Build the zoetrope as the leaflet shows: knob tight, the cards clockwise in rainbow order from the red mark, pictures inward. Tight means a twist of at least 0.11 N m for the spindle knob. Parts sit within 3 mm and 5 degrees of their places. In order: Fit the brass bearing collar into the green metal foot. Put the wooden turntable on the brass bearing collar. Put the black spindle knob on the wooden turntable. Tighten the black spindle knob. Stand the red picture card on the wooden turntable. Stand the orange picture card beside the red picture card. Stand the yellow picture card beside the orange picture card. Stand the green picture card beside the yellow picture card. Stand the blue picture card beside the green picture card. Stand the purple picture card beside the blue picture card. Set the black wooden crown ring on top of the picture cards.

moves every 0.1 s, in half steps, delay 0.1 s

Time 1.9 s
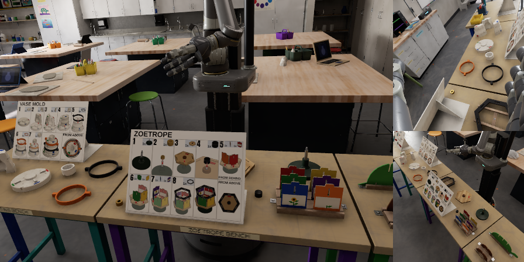C524 R469552536409527470482541590152t500408676i530590678m500590678r470590678e520465627

hold
B502500505
B508500518
B516500535
B522501550
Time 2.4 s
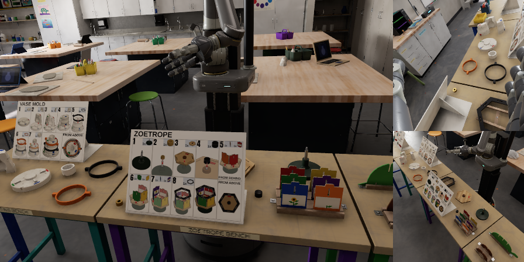C524 R474552530410527465477541588152t500408676i530590678m500590678r470590678e520465624

R502502495 B526501560
R504500499 B528502563
B528502563
B526501556
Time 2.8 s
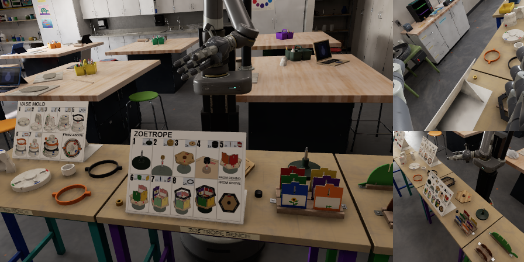C524 R495552510419527448461541583152t500408676i530590678m500590678r470590678e521465611

B521501545
B514501532
R498498504 B507500515
R496498504
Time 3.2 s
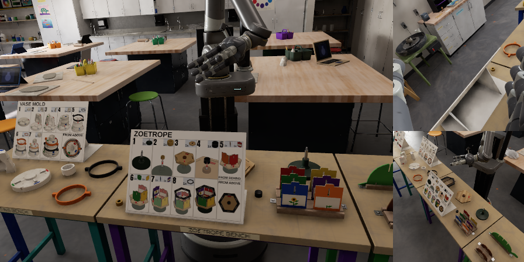C524 R506552501424527440453540578152t500408676i530590678m500590678r470590678e523465605

hold
hold
hold
hold
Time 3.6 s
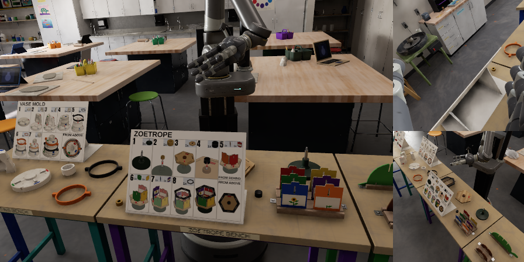C524 R506552502424527440453541578152t500408676i530590678m500590678r470590678e522465605

Ri500504498r500504498
Ri500515493r500515493
Ri500524487r500524487
Ri500527483r500527483
Ri500520485r500520485
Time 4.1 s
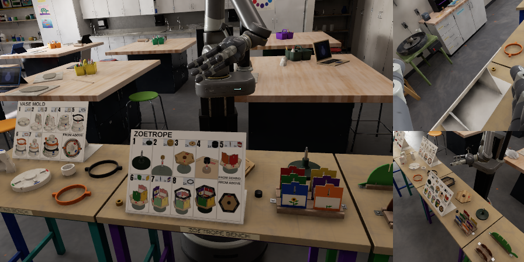C524 R506552502424527440453541578152t500408676i530605672m500590678r470605672e522465605

hold
hold
hold
R489502486483508481500t500503500m500498500
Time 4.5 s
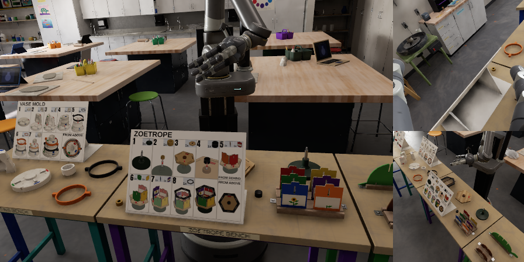C524 R506552502424527440453541578152t500407676i530624657m500590678r470624657e522465605

R477506471462516459500t500511500m500489500
R468510459450524444500t500512500m500488500
R464512453441528434500t500510499m500490499
R462510451439532430500t500508499m500490499
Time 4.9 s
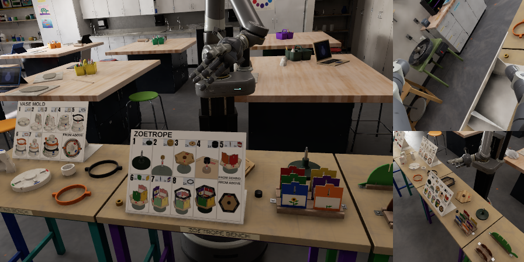C524 R500554495426534442483574565137t500418676i530624657m500578679r470624657e522465603

R460510451439536428500t500507500m500489500
R460510449441540430500t500506500m500488500
R460510451443542432500t500507500m500488500
R460512453443544432500t500507500m500488500
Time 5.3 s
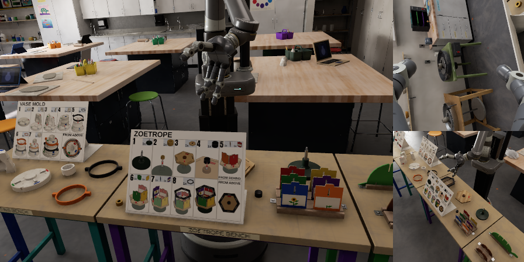C524 R492557484431546445543588521115t500426676i530624657m500565678r470624657e522466598

R458512458443546432500t500508500m500488500
R457514462445550432500t500508499m500488500
R455514466447552434500t500509499m500488500
R453516470452554436500t500509500m500488500
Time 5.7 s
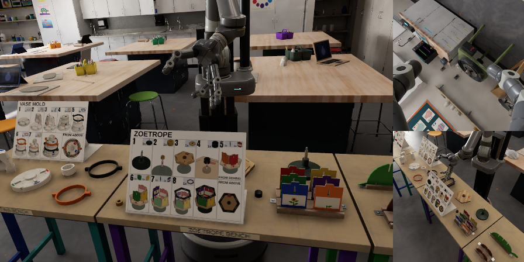C524 R483560474437558448578552464091t500435676i530625657m500550678r470624657e522467592

R451518474452558436500t500510500m500488500
R451520476454560438500t500510500m500488500
R449520478456562438500t500510500m500488500
R449518478456566440500t500512500m500495500
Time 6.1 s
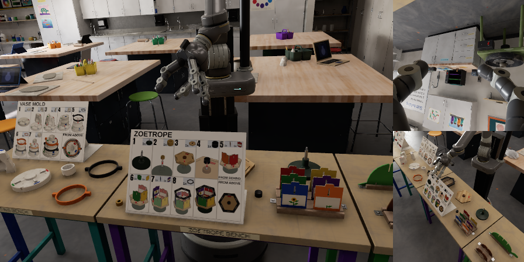C524 R473564469444567452566501425069t500445676i530625657m500537678r470624657e521468587

R447518480460568441500t500512500m500495500
R447520478462570441500t500512500
R449522478462572443500t500512500m500497500
R449522480466572445500t500512500
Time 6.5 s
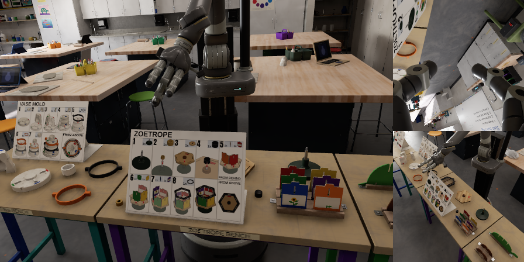C524 R460569463454578457499451413046t500459676i530625657m500529678r470625657e517471576

R449520482468574447500t500504499i500498502m500491498r500498502
R447520484470576449500t500503500i500500501m500499500r500500501
R445524486472578449500t500504499m500496499
R444524490474580451500t500510498i500494505m500491497r500494505
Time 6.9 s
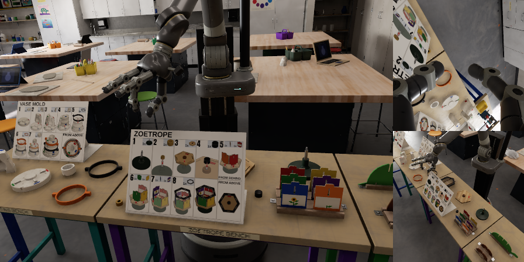C524 R449574459463585463433448448035t500467676i530624657m500525677r470624657e511476566

R442526496476582453500t500502500i500500499m500503501r500500499
R440528500478584455500i500502498r500502498
R438528502482586455500i500504497r500504497
R438528506484586457500
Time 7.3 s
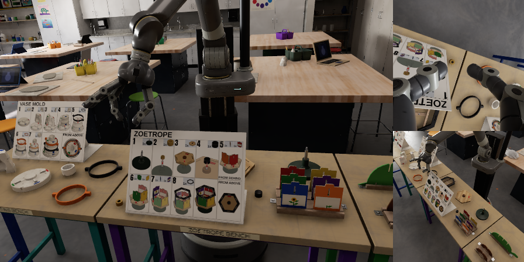C524 R436581459473591469404476512032t500471675i530624657m500526678r470624657e504483556

R436530508486586458500
R436530510488588460500m500501500
R434532511493588464500
R440532508497582468500
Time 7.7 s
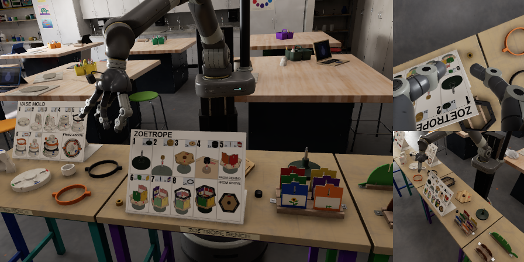C524 R424586460483595474426505567034t500470675i530625657m500528678r470625657e497490549

R450530506497572472500
R468532503497546482500
R486534503500520492500
R496524502500506498500
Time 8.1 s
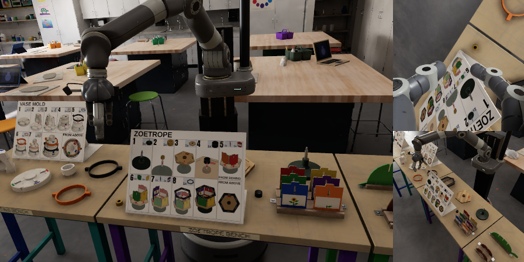C524 R413594462492597479473518594035t500470675i530625657m500528678r470625657e489500540

R498510502500502500500
hold
R500500500
hold
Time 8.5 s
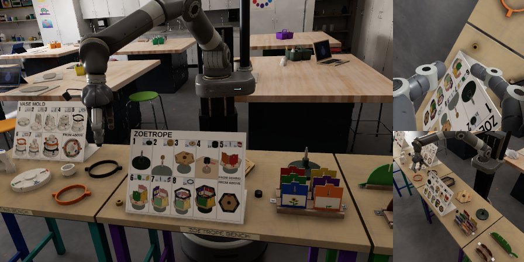C524 R412597462492598480476518595035t500470675i530625657m500528678r470625657e488502539

hold
hold
R500534504504502496500
R502574508508502492500
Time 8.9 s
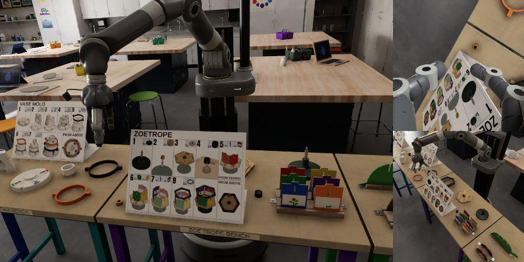C524 R412598462492598480476518595035t500470675i530625657m500528678r470625657e488504538

R502606508512504488500
R502620510513504485500
R504628512513504485500
R502626512511504486500
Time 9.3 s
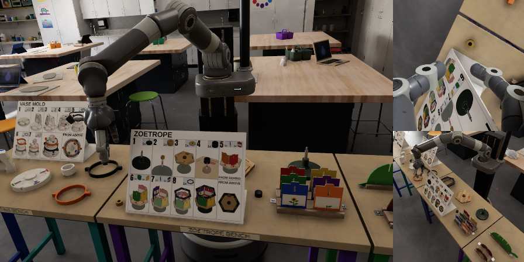C524 R413619464500599488480511597035t500470675i530625657m500528678r470625657e482515533

R502620512511506486500
R502610512512506488500
R504582506508502492500
R502552504506500496500
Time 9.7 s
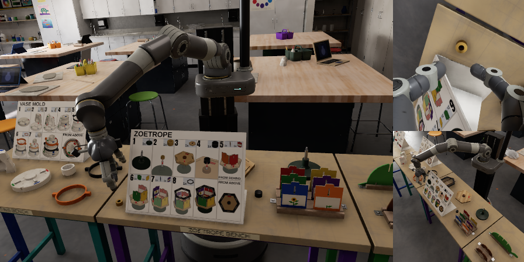C524 R414648467512599499485503599035t500470675i530625657m500528678r470625657e473539527

R502526502502500498500
R500512502
hold
hold
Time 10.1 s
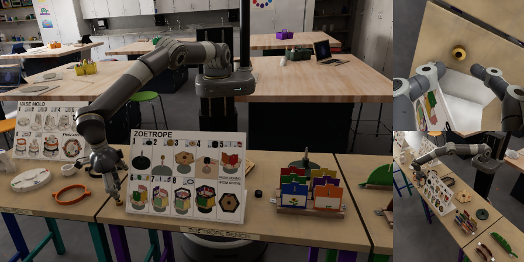C524 R415653467514599501485501599035t500470675i530625657m500528678r470625657e472543527

hold
R500524500500492506500
R500546500498484512500
R502548500498488510500
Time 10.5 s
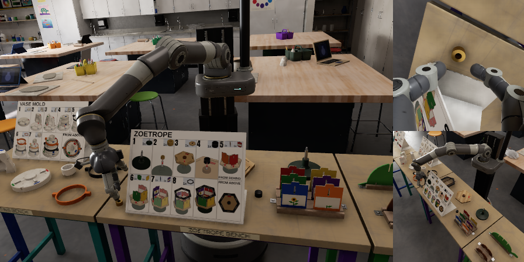C524 R414655467512599501482501598035t500470675i530625657m500528678r470625657e472543526

R502536498
R500524502
R500512500
hold
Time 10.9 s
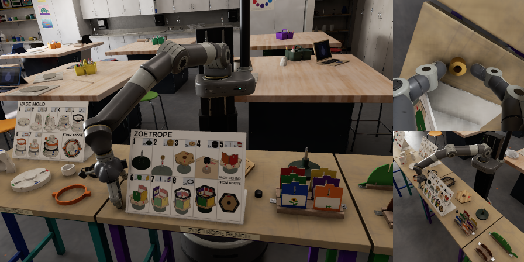C524 R414664467507600501477501597034t500470675i530625657m500528678r470625657e473547525

hold
Rt500503500m500496500
Rt500507500m500493500
Rt500503500i500499501m500494499r500499501
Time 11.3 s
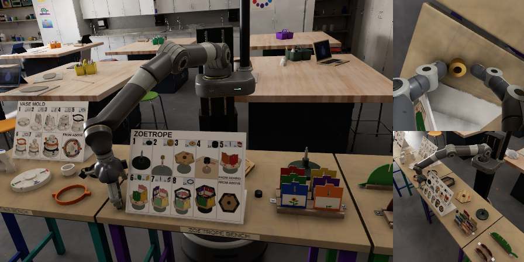C524 R414664467507600501477501597030t500472675i530625657m500526678r470625657e473547525

Rt500507498i500496504m500488496r500496504
Rt500512496i500492507m500481493r500492507
Rt500512496i500491507m500483494r500491507
Rt500512496i500492507r500492507
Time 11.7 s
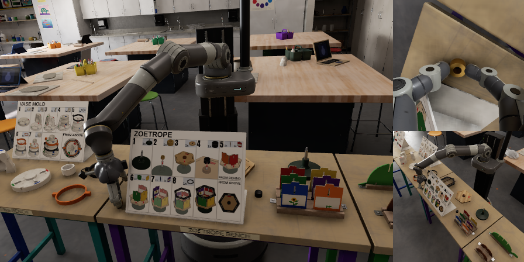C524 R415664467507600500477501597020t500476675i530618663m500519676r470618663e473547525

Rt500512496i500492506r500492506
Ri500492505r500492505
Ri500492505m500484495r500492505
Ri500494504
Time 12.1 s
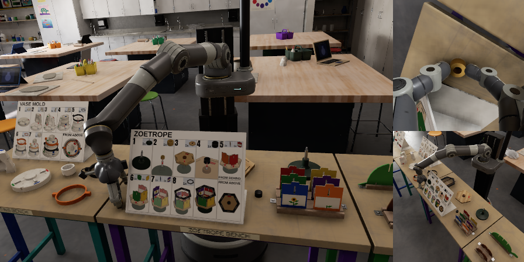C524 R415664467507600500477501597020t500476675i530608670m500519676r470608670e473547525

R500496502i500493504m500484494r500493504
R500466502
R500432500i500498501
R502406500i500498501r500497501
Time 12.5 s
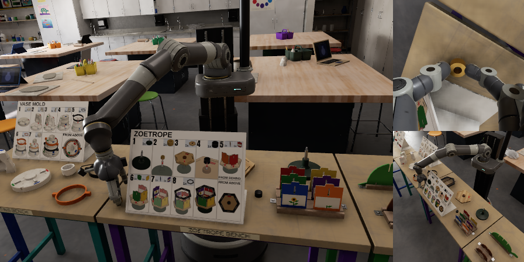C524 R414659467507600500477501597020t500476675i530601674m500519677r470601674e474544525

R502396500500498500500
R504392500500498500500r500497501
R508392500i500498501r500496502
R510392502500498500500
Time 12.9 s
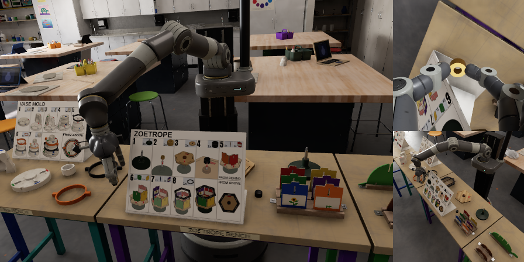C524 R415636468506600500476502597020t500476675i530600675m500519677r470598675e478530528

R512392502498496500500e517434525
R516392503498496500500
R520392503498496502500
R530394505496494502500
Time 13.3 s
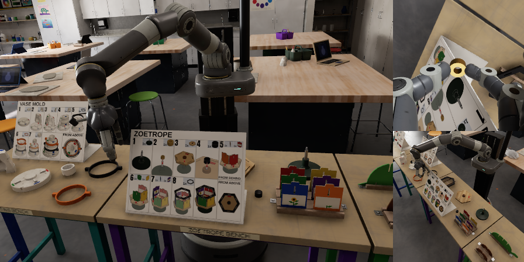C524 R418612468505600498474504597020t500476675i530599675m500519677r470595677e483515533

R538394507494492502500
R552396512492490504500
R569404515488486508500
R591430519486482511500
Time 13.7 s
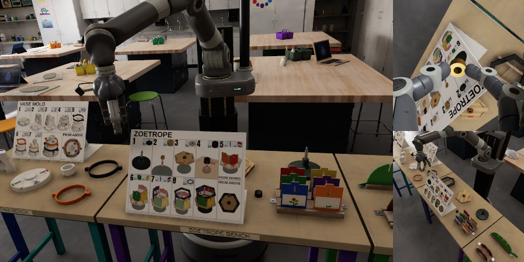C524 R430587471501599490466510593020t500476675i530599675m500519677r470595677e497492545

R605456522484478513500
R613478524485476515500
R621492525485476515500
R625498525486476513500
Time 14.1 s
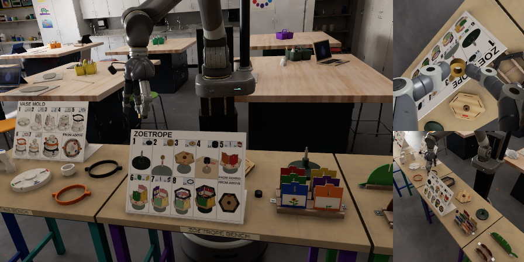C524 R451581475494597478451516585020t500476675i530599675m500519677r470595677e509479560

R623500525490476512500
R623500525494474510500
R623500523498474506500
R623500523502474502500
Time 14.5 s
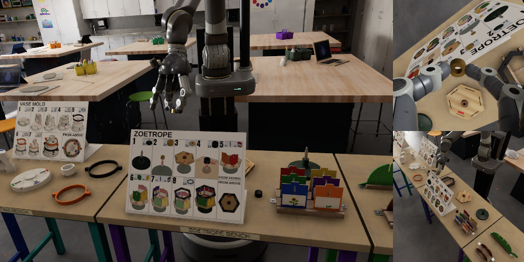C524 R482581481491595469431517571020t500476675i530599675m500519677r470595677e520468584

R621500523504474500500
R621500523506474500500
R621500523506474500500
R623500523506474498500
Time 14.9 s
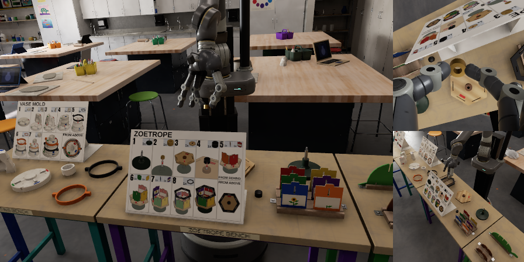C524 R510581487496595470418514556020t500476675i530599675m500519677r470595677e521466593

R621500523506474498500
R621504523506474498500
R621514523508474498500
R619526521508474500500
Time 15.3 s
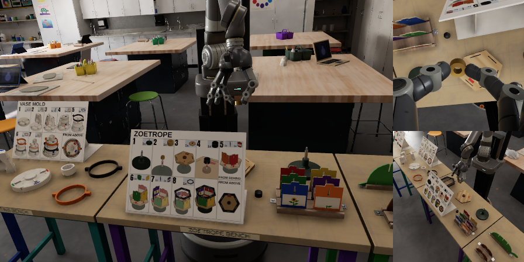C524 R537582492502597475409512539020t500476675i530599675m500519677r470595677e524466595

R615538520510474500500
R611550520512476502500
R607562518514476503500
R601570516514478503500
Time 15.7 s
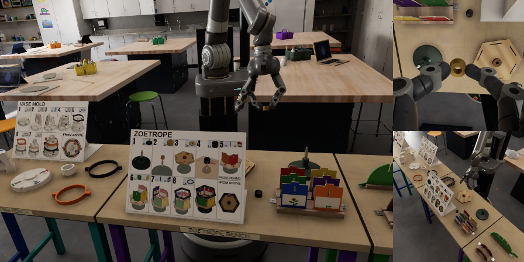C524 R563593497503599484403507522020t500476675i530599675m500519677r470595677e533469585

R595576516514480501500
R593580516516480501500
R593580516516480501500
R593580514514480501500
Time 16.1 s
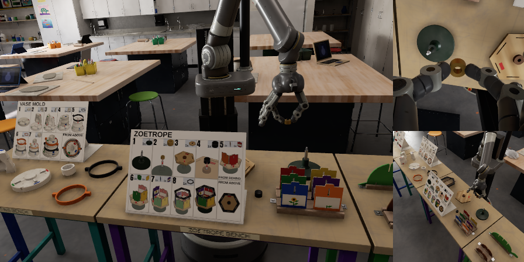C524 R581609501502600495400503509020t500476675i530599675m500519677r470595677e543475573

R589578515514480501500
R571570513512484500500
R546562508508490500500
R524550503
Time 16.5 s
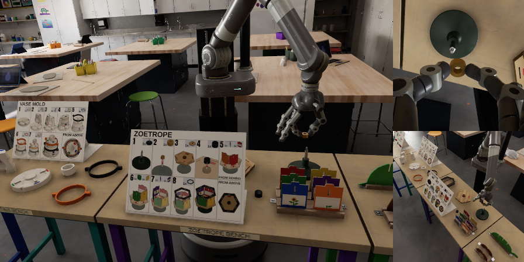C524 R600627504500600507400500495020t500476675i530598675m500519677r470595677e559489558

R508542502500498498500
R500526500
R498510498
R500502500
